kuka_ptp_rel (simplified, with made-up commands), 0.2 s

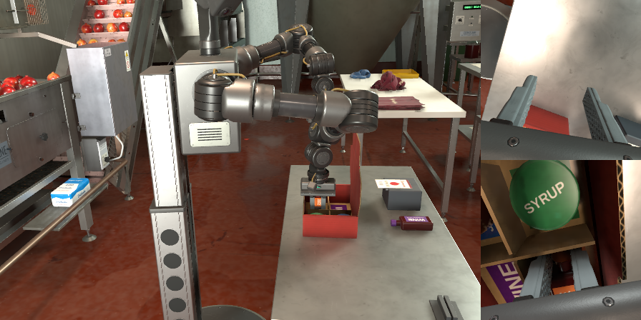R joints 85 5 -120 112 -63 -16 113, 378 -71 27, 1 1 -100, -99 16 0, 21. L joints 107 35 -115 124 -70 4 90, 441 235 191, 0 -1 -100, 100 5 0, 55. Torso joints 804. Base. Camera 148 -1401 705, -1 94 -34, 100 0 -4

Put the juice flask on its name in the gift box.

R: PTP_REL {A1 -0.02, A2 -0.06, A3 -0.02, A4 -0.07, A5 -0.03, A6 -0.07, A7 -0.01}
R: GRIP(36.3)
